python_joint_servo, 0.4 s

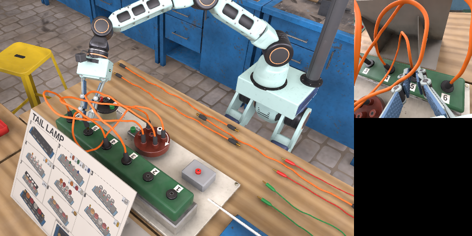R joints 50 51 28 59 23 54 -77, 718 -281 174, 63 34 -70, 50 -86 3, 14. Torso joints 302. Base. Camera 1143 438 905, -57 -47 -68, -65 76 2
arm.servo_j([0.871, 0.887, 0.493, 1.028, 0.403, 0.941, -1.339])
arm.gripper.move(0.014)
torso.move(0.302)
base.move(0.000, 0.000, 0.000)

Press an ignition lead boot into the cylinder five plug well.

arm.servo_j([0.922, 0.858, 0.540, 1.155, 0.437, 0.808, -1.446])
arm.gripper.move(0.000)
